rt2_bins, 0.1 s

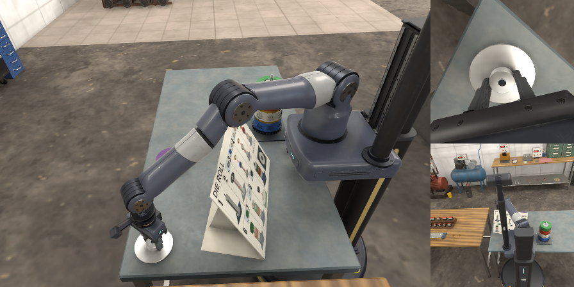R 635 296 21, -1 0 -100, 79 -61 -1, 43. Base. Camera 430 770 815, 0 -76 -65, -100 3 -4

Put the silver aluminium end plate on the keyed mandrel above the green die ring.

0 128 128 129 128 128 128 177 128 128 128
